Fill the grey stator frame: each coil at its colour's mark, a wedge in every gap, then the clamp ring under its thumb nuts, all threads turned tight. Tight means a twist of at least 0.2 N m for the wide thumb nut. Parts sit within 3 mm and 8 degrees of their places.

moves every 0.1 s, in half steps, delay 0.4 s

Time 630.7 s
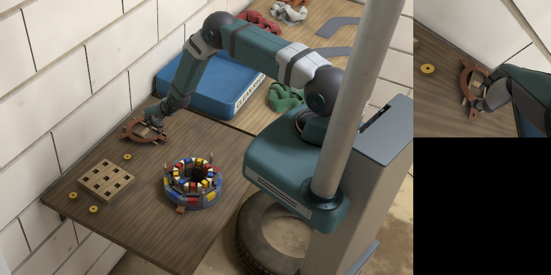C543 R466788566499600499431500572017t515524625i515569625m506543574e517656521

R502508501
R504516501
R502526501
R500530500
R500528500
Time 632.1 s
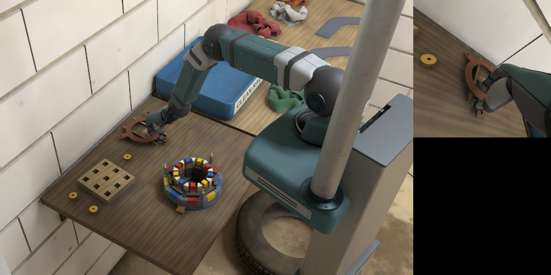C543 R467796566500600500430500572017t515524625i515569625m506543574e517665520

Rt500504500i500496500
Rt500499500i499500500
Rt500503499i500497499m500500499
Rt501507498i501493498m500500497
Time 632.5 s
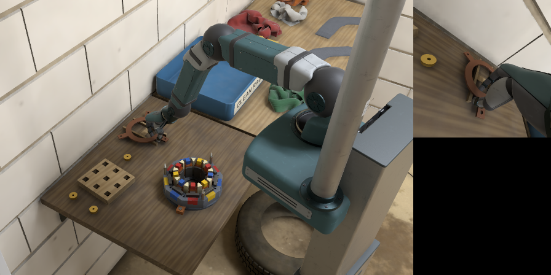C543 R467796566499600500430500572008t515531624i515565625m506543574e517665520

Rt501511497i502490497
Rt501510497m500500497
Rt501510497m500500497
Rm500500497
Rm500500497
Rm500500497
hold
R500492500m500500497
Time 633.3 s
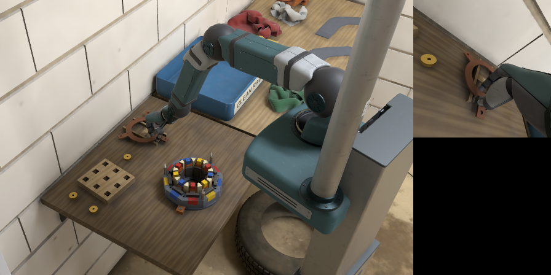C543 R467796566499600500430500572005t515533624i516562625m506544570e517665520

R500486500498502499500
R498484499497506503500i501491497m500500497
R498488499493514508500
R496494499489524515500
R494500498483534520500i501490497m500501499
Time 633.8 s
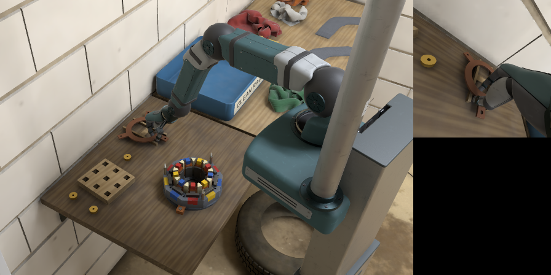C543 R467795567499600500431500572005t515533624i516562625m507544566e517664521

R492502498481544530500
R492500500480550538500
R492502500482552547500
R491504502486552554500
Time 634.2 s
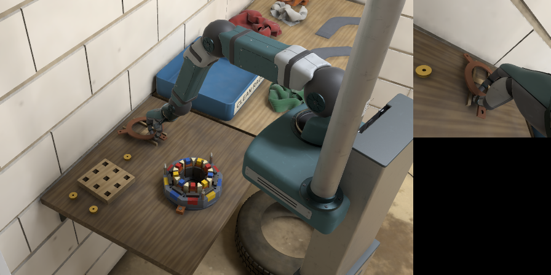C543 R466793566491599494441500580004t515534624i516563625m507544564e517662521

R493506502489548557500
R495506503491540558500
R498506501496528549500
R500506500500518535500
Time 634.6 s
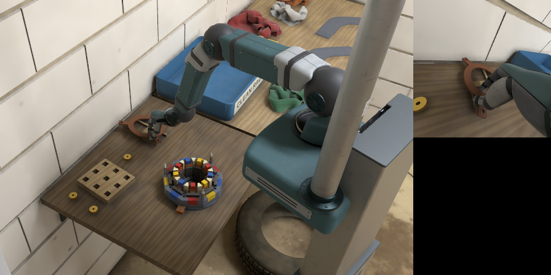C543 R463793566460591489473500596005t515534624i515563625m507545563e518665521

R500510500501510519500t501507498i502491498
R500514500t501504499i501495499
R500514500t500501500i500498500
R499510502500500500500t500499500i500501500
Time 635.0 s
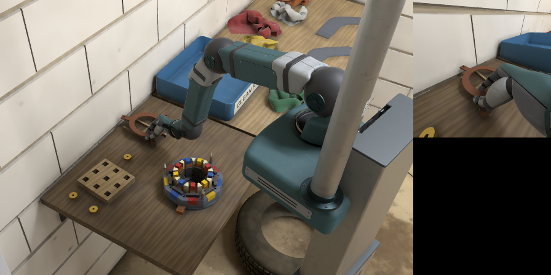C543 R460794566428569499499500600005t515534624i515563625m507545563e519674520

R500506500t500497500i500503500
Rt500497500i500504500
hold
Rt499498500i500500499
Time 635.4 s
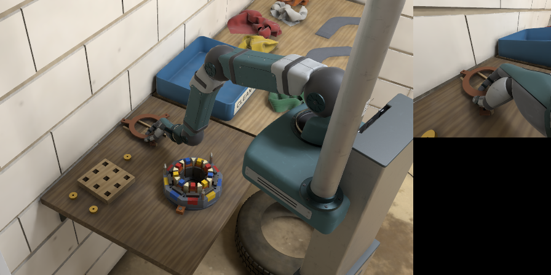C543 R460796566424565501502500600006t515533624i515564626m507545563e520680519

Rt499498500
Ri500499500
hold
hold
R505470504507490483500t500497500i500502500m500499505
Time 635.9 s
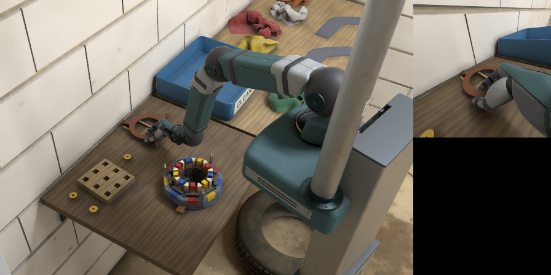C543 R460797566424565501502500600011t515530624i515566625m507545563e520681518

R508444509517478465500t500496500m500498507
R512448514526460441500i500503500m500498507
R517474513529444423500m500500505
R519488514530430415500m500501504
R519494514526426420500m500501503
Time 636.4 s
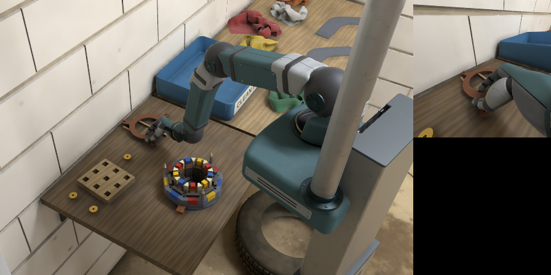C543 R461793567430571500497497600013t515527624i515567625m507544565e519677519

R515496511519436439500
R510496507513454458500m500500502
R505498504506474479500
hold
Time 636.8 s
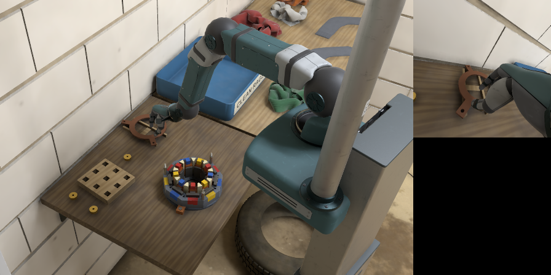C543 R466789570477597498452490587016t515525624i515570625m507543572e519661522

hold
hold
hold
R502508501
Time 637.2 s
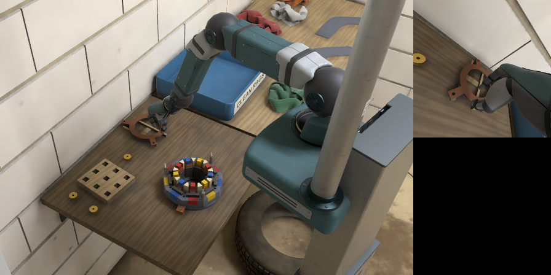C543 R470789571503600504428500569017t515525624i515570625m507543574e519658522

R502516501498500499500
R502526501
R500532500500500500500
R500528500
R500520500
R500510500
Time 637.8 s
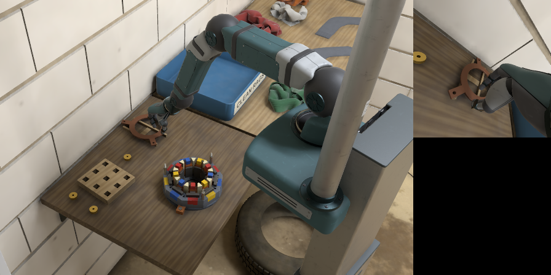C543 R470790571503600503428500569017t515525624i515570625m507543574e519659523

hold
hold
Rt500504500i499495500
hold
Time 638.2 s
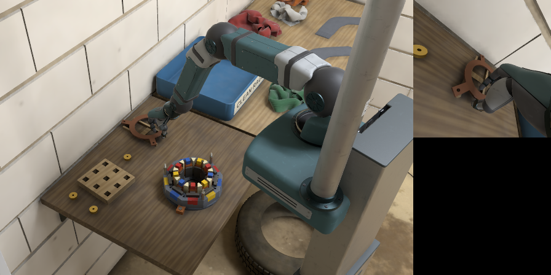C543 R470796571503600503428500569017t515525624i515570625m507543574e519665522

Ri500495500
Rt500503500i501495500
Rt500503500i501495500
Rt500503500i500495500
Rt500503500
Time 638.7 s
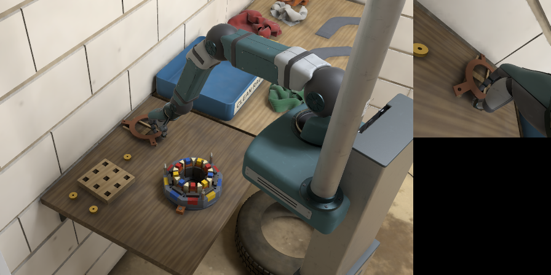C543 R470796571503600503428500569012t515527624i515566625m507543574e519666522

Rt500501500i500497499
Rt500505499i501493498m500500498
Rt501509497i502490496m500500497
Rt501510497m500500497
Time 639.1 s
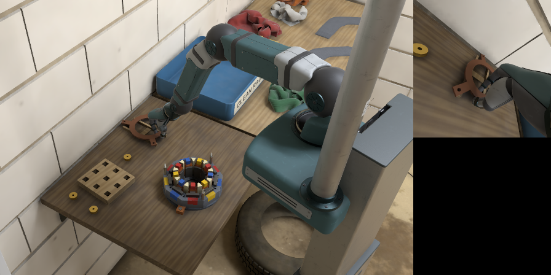C543 R470796571503600503428500569007t515530624i515562626m507543574e519666522

Rt501511497i502490497m500500497
Rm500500497
Rm500500497
Rm500500497
hold
R500498500m500500497
R500496500
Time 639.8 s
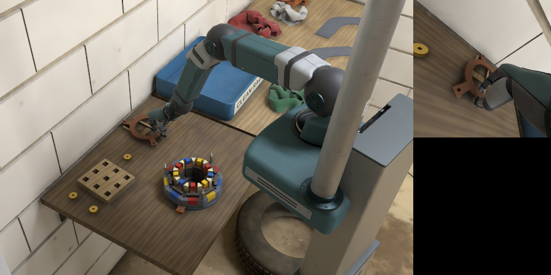C543 R470796571503600503428500569006t515531624i516560625m507543570e519666522

R499496498498504501500m500500497
R497498497494508505500
R497498497494510505500
R497500497496510505500t501508498i501492498m500501499
R499502498497506503500t500503499i500497499m500501500
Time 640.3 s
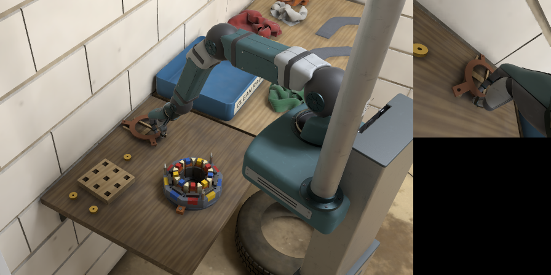C543 R470796571503600503428500569006t515531624i516560625m507544566e519665522

R501504498t500499500i500501500m500500501
Rt500497500i500503500
R500502500t500495500i500505500
Rt500494500i499507500m500500502
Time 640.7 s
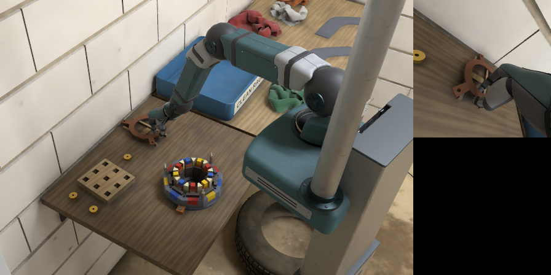C543 R469795571500600500432500574006t515531624i516560625m507544564e519665522

Rt500498500i499505500
Ri499502500m499500506
Rm499500506
Rm499500506
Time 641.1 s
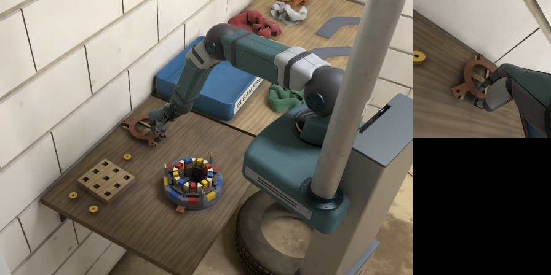C543 R469796570500600499433501574010t515528624i516563626m507544565e519666522

Rm500499503
R500500500502498501500m500500502
R502500501506492495500
R504500499507486492500m500501501
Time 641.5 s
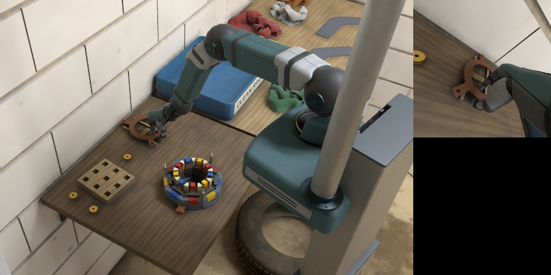C543 R469796570500600499433501574015t515526624i515568626m506543570e519666522

R502498501506488493500
hold
R500500500
Rt500504500i500494500
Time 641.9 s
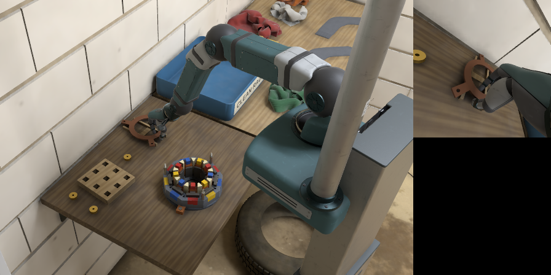C543 R469796571501600500431500573015t515526624i515568626m506543573e519666522

hold
Rt500504500i500494499
Rt500504500i501493499
Ri501494500
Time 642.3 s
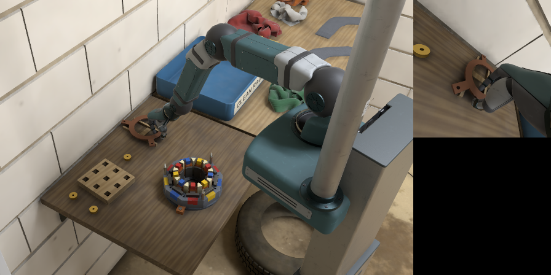C543 R469796571503600503427500569015t515526624i515568626m506544574e519665522

Rt500501500i500498500
Rt501506498i501494498m500500498
Rt501512496i502489495m500500497
Rt501513496i502488495m500500497
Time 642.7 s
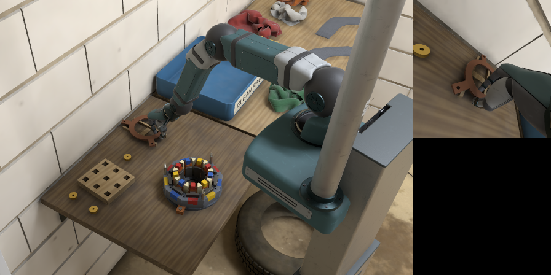C543 R469796571503600503427500569008t515530624i515562625m506544574e519665522

Rt501514496i502487496m500500497
Rm500500497
Rm500500497
Rm500500497
R500498500
R500488500m500500497
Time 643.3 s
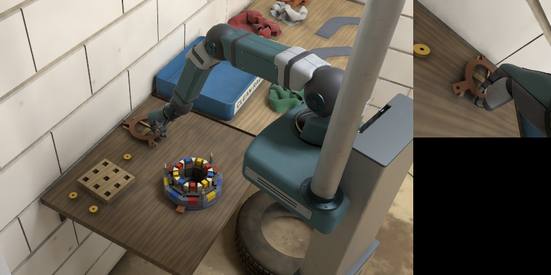C543 R469796571503600503427500569006t515531624i516560625m506544571e519665522

R500474500
R500454500
R501436498m500500497
R508428486
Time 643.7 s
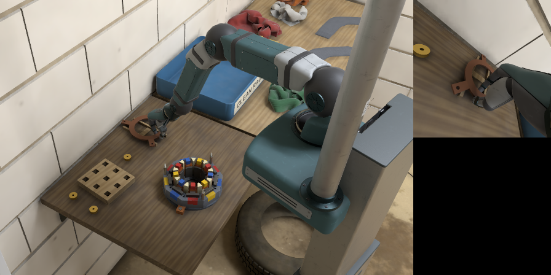C543 R469796571503600503427500569006t515531624i516560625m506544567e519665522

R520426468
R538426443498500499500
R552430424498500501500
R560444412
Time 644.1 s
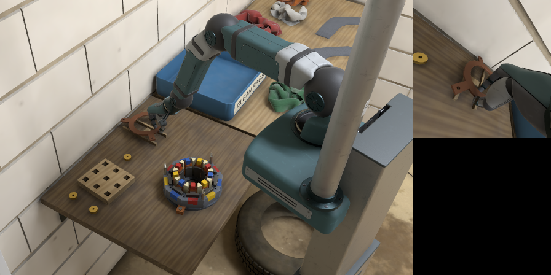C543 R469787571503600503427500569006t515532624i516560626m506544565e519656522

R561460408498498501500
R562480406
R559494407498498499500
R561500408498496499500
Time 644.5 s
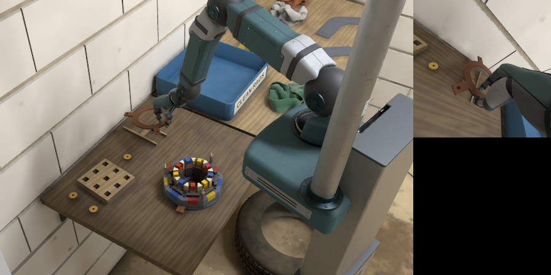C543 R477772560502600503427500569005t515532624i516560626m506544563e520636520

R559500407498496499500
R559502407498496501500
R561502408498496501500
R561502408498494501500
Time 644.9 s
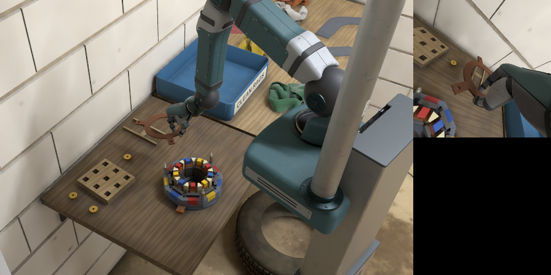C543 R490766541501600502426500568005t515532624i516560626m507544563e520626516

R558504411498494499500
R550514423498494499500
R537522438498494499500
R522522463t503512497i502486495m500501500
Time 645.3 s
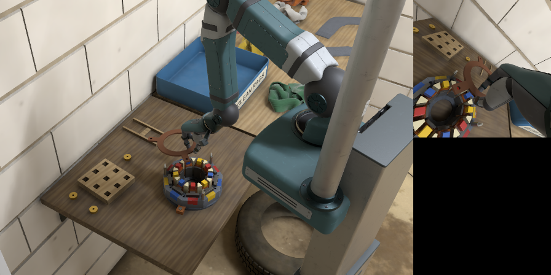C543 R503767521501600501424500566005t515532624i516560626m507544563e517626513

R509514484
R501508496
R500506500500500500500
hold
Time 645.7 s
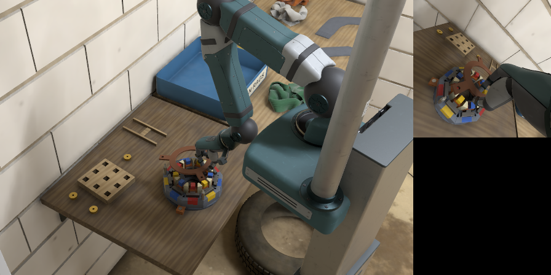C543 R513769505501600500422501562005t515532624i516560626m507544563e512634511

hold
hold
hold
hold
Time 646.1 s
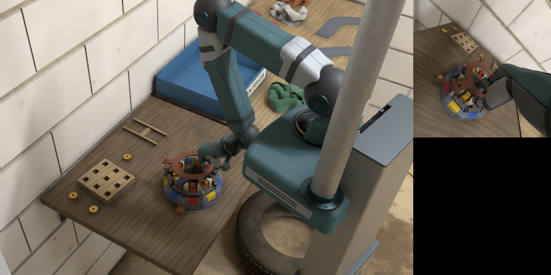C543 R515771503501600499421501561006t516532624i516560626m507545563e511638511

R500502500504496501500
R500504500506494502500t500512496
R500502500504496501500
R500500500502498501500
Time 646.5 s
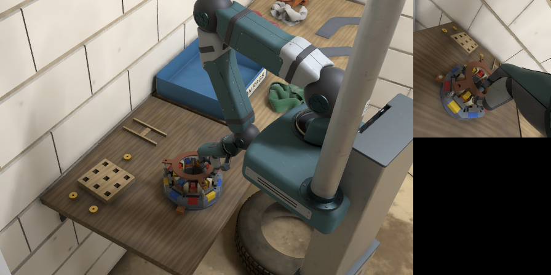C543 R515772503501600499421501561006t517532624i516560626m507545563e511638511

hold
hold
hold
R499500502
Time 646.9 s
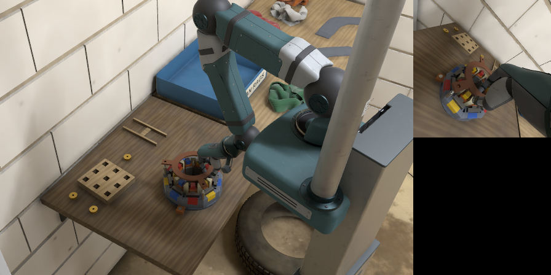C543 R515772503500600502420499559006t516532624i516560626m507545563e511639511

R499502502
R499504502
R502506501
R502510501
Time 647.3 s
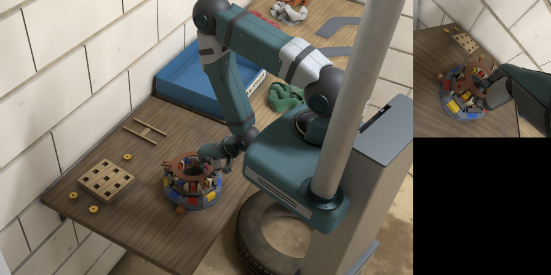C543 R515772503500600502419499559006t516532624i516560626m507545563e511639511

R500512500
R500512500
R500512500
R500514500
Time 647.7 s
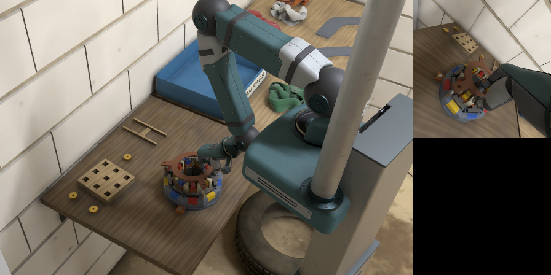C543 R515773504500600502419499559006t516532624i516560626m507545563e511640511

R500514500
R500510500
R500508500
hold
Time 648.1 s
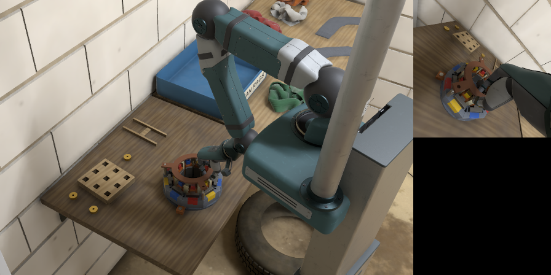C543 R515776504500600502419499559006t516532624i516560626m507545563e510643511

hold
hold
hold
hold
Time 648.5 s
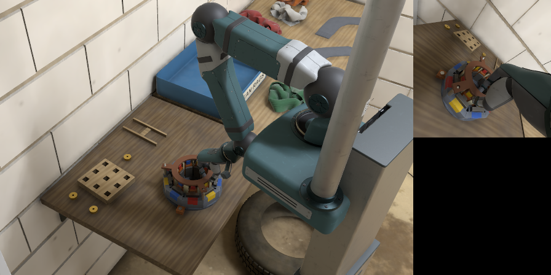C543 R515778504500600502419499559006t516531624i516560625m507545563e510646512

R502502499
R502506499t501509498i502490497
Rt500503499i500496499
Rt500499500i500501500
Rt500497500i500503500
Rt500496500i500505500
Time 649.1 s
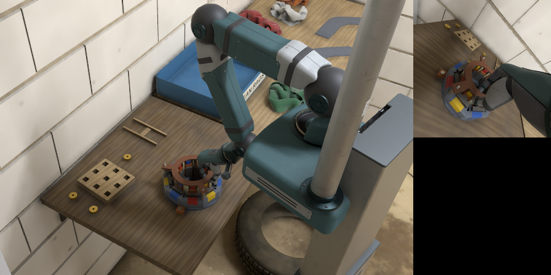C543 R515779503500600502419499559006t516531624i516560625m507545563e510646512

Rt500495500i500507500m500498503
Rt500497500m500499503
Rt500499500i500503500m500499507
Rm500499507
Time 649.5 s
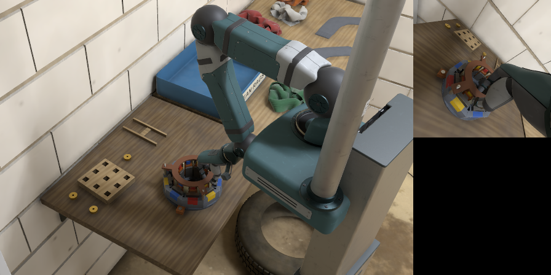C543 R515779503500600502419499559010t516529624i516562626m507545563e510647512

Rm500500503
Rm500500502
Rm500500502
Rm500500502
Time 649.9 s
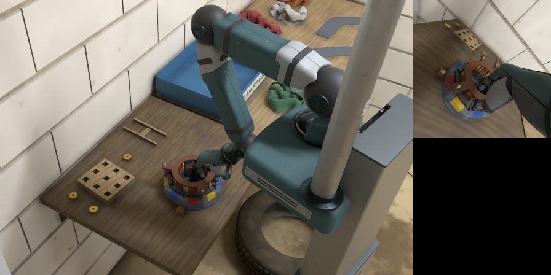C543 R515779503500600502419499559016t515525624i516568626m507543568e510647512

Rm500500502
Rm500500502
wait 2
R500492500
R500482500
R500466500
R502456501
R500460500
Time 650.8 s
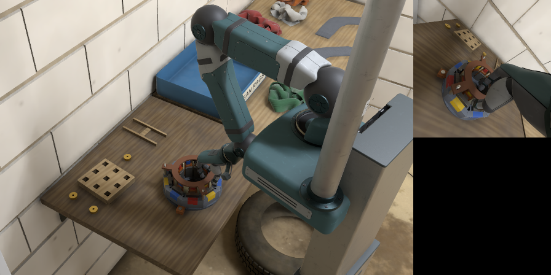C543 R515779503500600502419499559015t515525624i516568626m507543574e510647512

R500474500
R500488500
R500496500
hold
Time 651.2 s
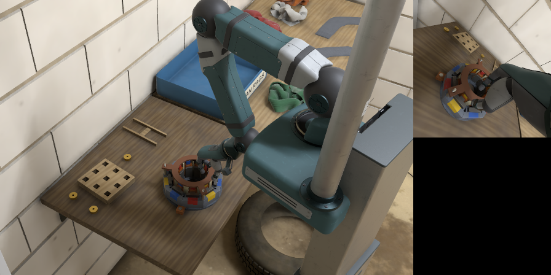C543 R515773503500600502419499559015t515525624i516568626m507543574e511640511

hold
hold
Rt500496501i500505501m499501504
Rt499485502i502517502m499503520
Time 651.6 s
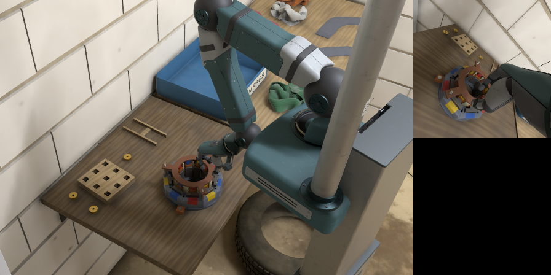C543 R515769503500600502419499559015t515525624i516568626m507543574e511636510

Rt500473501i505529500m498524542
Rt500469498i504528498m499554545
Rt500475497i506521497m501554530
Rm502537511
Rt500494499m502519501
hold
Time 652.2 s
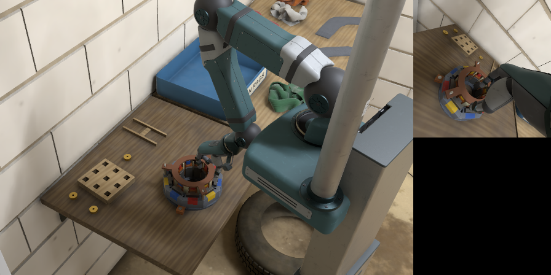C543 R515769503500600502419499559038t515512626i517585628m505546595e511636510

hold
R477500499500494500500t500515501i501487501m500490499
R451500498498488499500t500517501i501486501
R412500494498482499500i500487500m500489500
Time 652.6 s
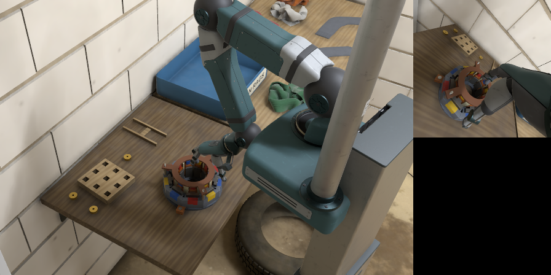C543 R515769503500600502419499559096t515488623i523605624m506601626e511636510

R381500491498478499500t500512500i500490500m500488500
R363498490500478500500t500514500i500488500m500488500
R359498489500478500500t500514500i500488500m500488500
R359498489499482502500t500512500i500489500m500488500
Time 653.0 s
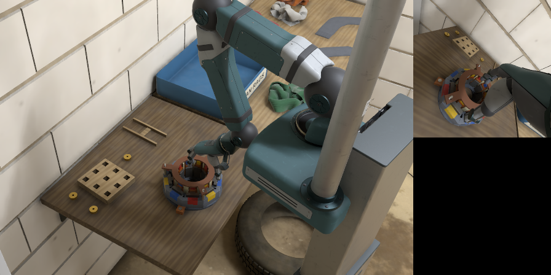C543 R510769503500600502417499556082t515499624i524594626m506597625e510634508

R359498489499484502500i500495500m500488500
R357500488498486501500t500502500i500495500m500495500
R359500489498488499500t500502500i500496500m500495500
R359502489499488502500t500502499m500498499
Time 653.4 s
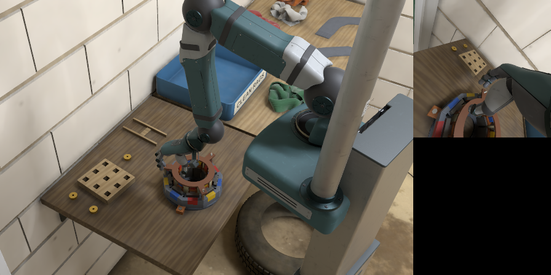C543 R483770502501600502409500542052t515515624i524581626m506584625e504629495

R361510489499490502500t501513498i499492499m500492498
R359532489499492502500t500504499i500497499m500497499
R363556490499492502500t501511498i499493499m500494499
R378574490499494502500t500494501i501503500m500503501
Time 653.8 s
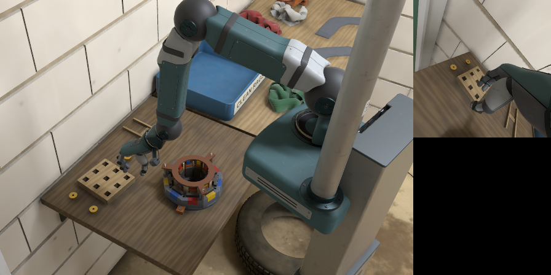C543 R453770500501600501405501532038t515521624i524573626m506574625e500631487

R394580491499496502500
R426568494499496502500t499492502
R463550499
R487530500
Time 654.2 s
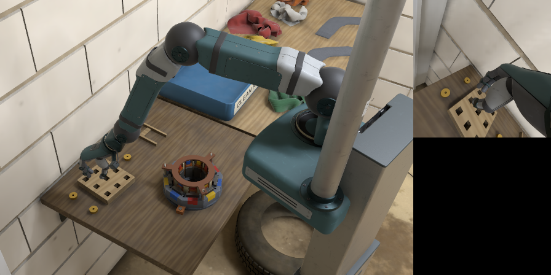C543 R424776498501600500403501526024t516529623i523568625m506568624e495647482

R498514499
R500504500
hold
hold
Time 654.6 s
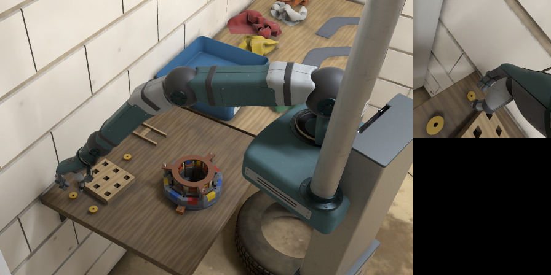C543 R407789496501600500403501523033t515523624i524571625m506571625e496673479

hold
hold
R499506502
R497514503
